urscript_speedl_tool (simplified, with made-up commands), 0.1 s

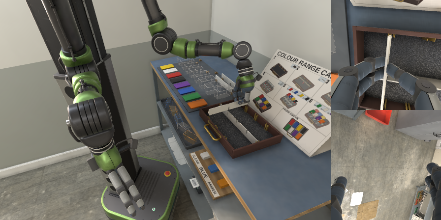R -140 469 262, 33 83 -45, 50 -56 -67, 126, tips 0 -75 146, 12 74 147, -12 74 147. L 306 550 754, -4 99 14, 30 15 -94, 0, tips 0 8 145, 12 -7 146, -12 -7 146. Base. Camera 643, -5 60 79, 100 9 0

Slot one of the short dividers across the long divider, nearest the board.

right: speedl(in_tool([0.000, 0.000, 0.000, 0.00, 0.00, 0.00]), a=5)
right: rq_move(0)
right: set_thumb([0.000, 0.000, 0.000])
right: set_index([0.000, 0.000, 0.000])
right: set_middle([0.000, 0.000, 0.000])
left: speedl(in_tool([0.001, 0.002, 0.029, 0.00, 0.00, 0.00]), a=5)
left: rq_move(255)
left: set_thumb([0.000, 0.000, 0.000])
left: set_index([0.000, 0.000, 0.000])
left: set_middle([0.000, 0.000, 0.000])
set_base([0.000, 0.000, 0.00])
